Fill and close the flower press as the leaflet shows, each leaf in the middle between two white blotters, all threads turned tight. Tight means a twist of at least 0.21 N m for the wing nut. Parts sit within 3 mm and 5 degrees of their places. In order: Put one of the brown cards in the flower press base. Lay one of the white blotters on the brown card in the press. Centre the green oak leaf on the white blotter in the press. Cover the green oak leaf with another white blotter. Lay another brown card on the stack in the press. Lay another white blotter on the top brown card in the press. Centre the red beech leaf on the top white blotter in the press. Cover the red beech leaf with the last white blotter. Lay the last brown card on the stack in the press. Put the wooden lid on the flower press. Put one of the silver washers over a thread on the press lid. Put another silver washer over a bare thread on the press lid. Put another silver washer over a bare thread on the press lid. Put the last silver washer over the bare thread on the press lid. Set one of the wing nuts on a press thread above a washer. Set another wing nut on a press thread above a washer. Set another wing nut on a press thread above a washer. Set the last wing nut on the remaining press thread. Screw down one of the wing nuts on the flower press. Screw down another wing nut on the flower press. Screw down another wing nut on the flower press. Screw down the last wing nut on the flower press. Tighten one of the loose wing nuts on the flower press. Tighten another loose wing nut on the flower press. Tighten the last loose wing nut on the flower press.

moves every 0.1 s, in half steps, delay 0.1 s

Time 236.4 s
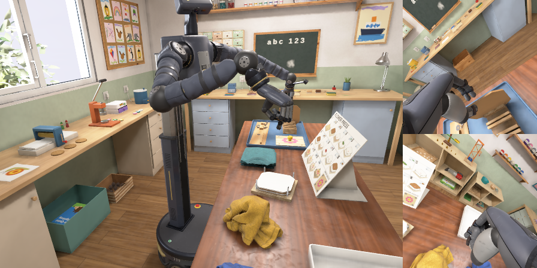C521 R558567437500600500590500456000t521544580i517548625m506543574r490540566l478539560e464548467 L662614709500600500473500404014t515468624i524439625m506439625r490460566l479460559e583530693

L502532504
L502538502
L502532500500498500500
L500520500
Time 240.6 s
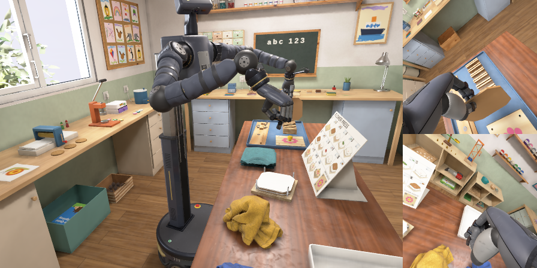C521 R558567438500600499590500456000t521544580i517548625m506543574r490540566l478539560e464548467 L646597664494595468477468408000t515461623i523447625m507447625r490457556l478458551e578522700

L466494400479498506500t500487495i500506498m499508496
L471492409481500506500
L474494421482500504500
L480498442485500505500
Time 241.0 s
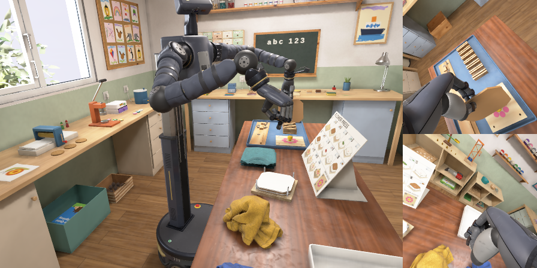C521 R558567437500600500590500456000t521544580i517548625m506543574r490540566l478539560e464548467 L638595643491589455479454413000t515461623i524447625m506447625r490457556l478458551e581521697

L488500461490500503500
L494500479
hold
hold
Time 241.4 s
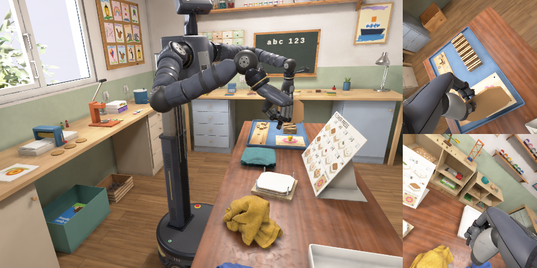C521 R558567437500600499590500456000t521544580i517548625m506543574r490540566l478539560e464548467 L636594635490586450480449416000t515461623i524447625m506447625r490457556l478458551e582522695

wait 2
B500500499
L502504500 B500500491
B500500475
R498502498 B500500457
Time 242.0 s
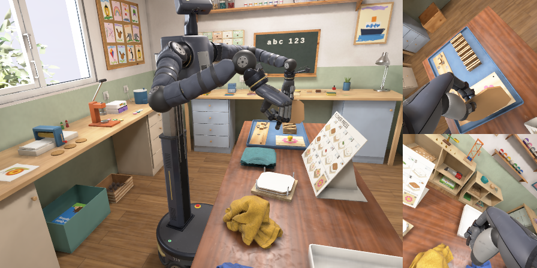C521 R555566436500600499589500454000t521544580i517548625m506543574r490540566l478539560e463548467 L637594633489586450479449417000t515461623i524447625m506447625r490457556l478458551e583522695

L499500494 B500500444
R494504495 L499500494 B500500436
L498500496 B500500433
B500500437
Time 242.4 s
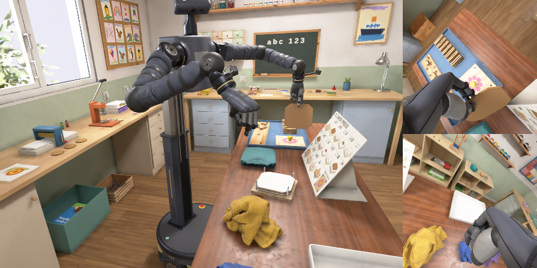C521 R526567425500600500580500440000t521544580i517548625m506543574r490540566l478539560e442548471 L640594604481586452465449422000t515461623i524447625m506447625r490457556l478458551e596522677

B500500446
B500500460
L504504504 B500500477
R504502502
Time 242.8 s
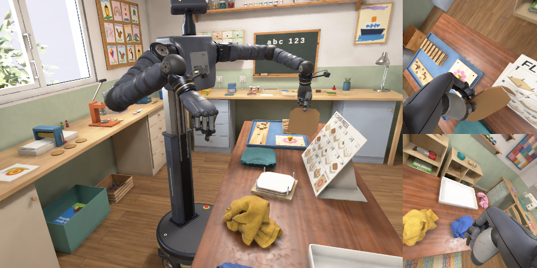C521 R499567420500600500570500429000t521544580i517548625m506543574r490540566l478539560e421548478 L638594581474586456454449427000t515461623i524447625m506447625r490457556l478458551e607522657

R506500503 L503504506
R506500503
hold
hold
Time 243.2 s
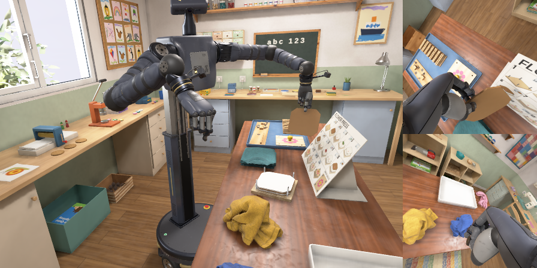C521 R499566420500600500570500429000t521544580i517548625m506543574r490540566l478539560e420548479 L638594581474586456454449428000t515461623i524447625m506447625r490457556l478458551e608522655

hold
hold
hold
hold
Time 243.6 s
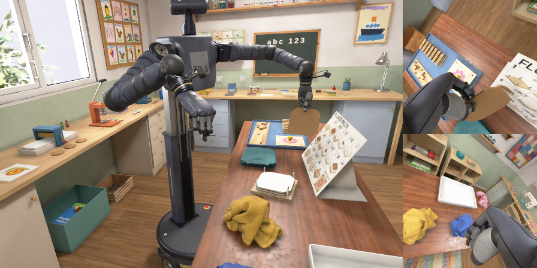C521 R499567420500600500570500429000t521544580i517548625m506543574r490540566l478539560e420548479 L638594581474586456454449428000t515461623i524447625m506447625r490457556l478458551e607522655

L488510483496500502500
L471518463491500505500
L454528441487498509500
L443532428485498511500
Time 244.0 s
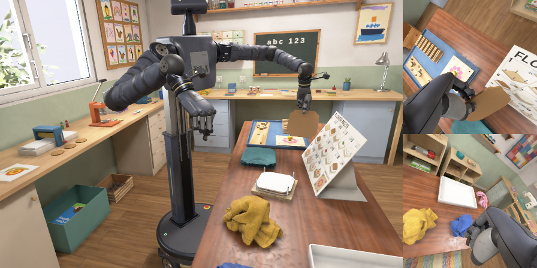C521 R499566420500600500570500429000t521544580i517548625m506543574r490540566l478539560e420548479 L634596576472583452455445430000t515461623i524447625m506447625r490457556l478458551e608523654

L439536422483500510500
L439536422483500510500
L437536424483498510500e506520458
L437536424483498510500e504522458
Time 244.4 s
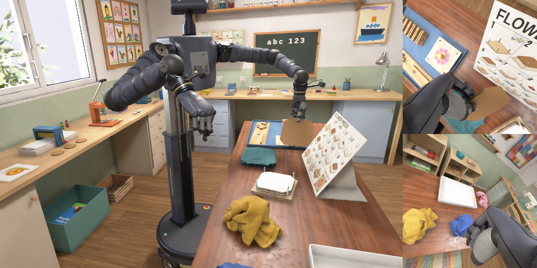C521 R499567420500600500570500429000t521544580i517548625m506543574r490540566l478539560e420548479 L621603558466575443461433437000t515461623i524447625m506447625r490457556l478458551e609528646

L437538424483498510500e502526454
L437538422483498510500e501528454
L439536422483498510500
L439536422483498510500
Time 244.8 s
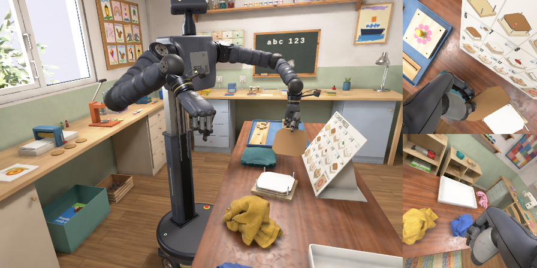C521 R499567420500600500570500429000t521544580i517548625m506543574r490540566l478539560e420548479 L607610541462564434467423445000t515461623i524447625m506447625r490457556l478458551e610534636

L439538424483498510500
L439538426483498510500
L446538432485500509500e487532450
L455540441489500505500
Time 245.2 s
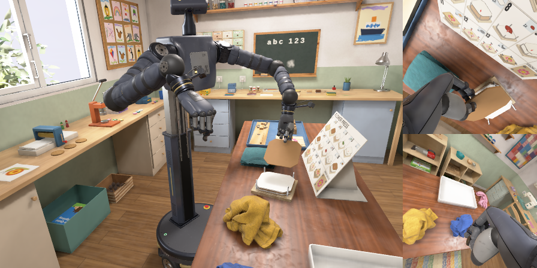C521 R499567420500600500570500429000t521544580i517548625m506543574r490540566l478539560e420548479 L593618524458552426474415454000t515461623i524447625m506447625r490457556l478458551e608543625

L467542451492500503500
L474542457
L481536468
L488528477498498500500
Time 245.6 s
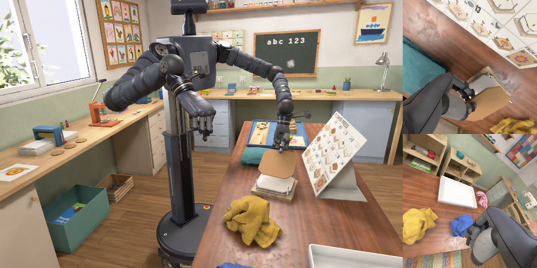C521 R499567420500600500570500429000t521544580i517548625m506543574r490540566l478539560e420548479 L586626514456548424476412459000t515461623i524447625m506447625r490457556l478458551e604550615

L495518489
hold
hold
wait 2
L495516493498500504500
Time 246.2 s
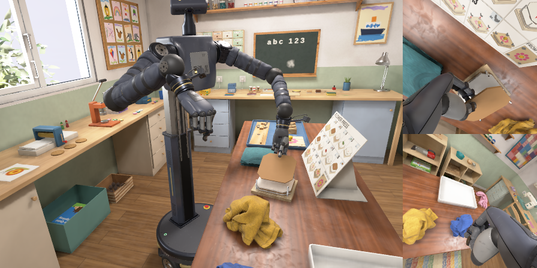C521 R499567420500600500570500429000t521544580i517548625m506543574r490540566l478539560e420548479 L585629512457547423476412459000t515461623i524447625m506447625r490457556l478458551e602553611

L489530485495500506500
L489538485493500505500
L495540489494500503500
L498538496494500503500
